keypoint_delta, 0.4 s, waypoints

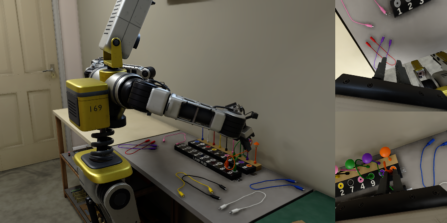R 356 525 1276, 40 89 22, 48 0 -88, 10. L -99 428 1531, 0 100 0, -2 0 -100, 25. Base. Camera 643, 0 27 96, 100 1 0

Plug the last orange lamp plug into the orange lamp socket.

R501549490522485509515485528 L500500500500500500500500500
